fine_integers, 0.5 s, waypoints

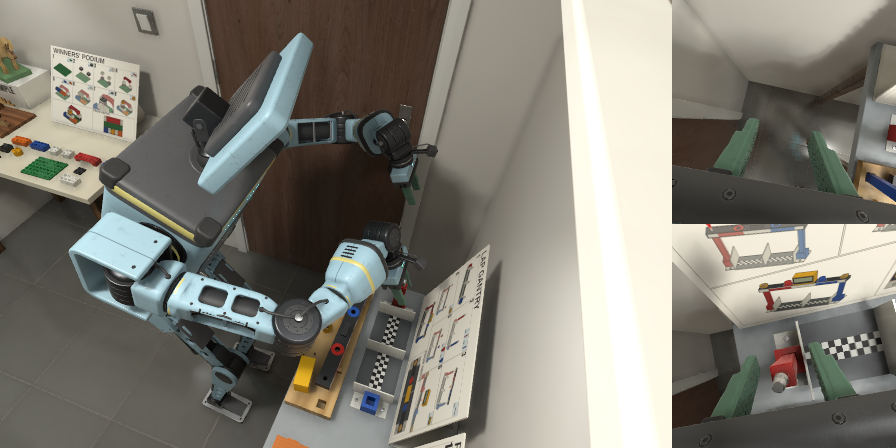R 576 78 99, 41 0 -91, 0 -100 0, 52. L 526 342 213, 41 8 -91, 1 -100 -8, 52. Base. Camera 581 -594 1030, -20 66 -73, 94 33 4
57640,7761,9876,30667,-32,6618,5210,52578,34239,21276,-29955,133,-6365,5225,0,0,0

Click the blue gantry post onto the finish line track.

51158,9228,14399,30606,-24,6826,5210,52555,34251,21297,-29953,131,-6367,5225,-8,-18,0
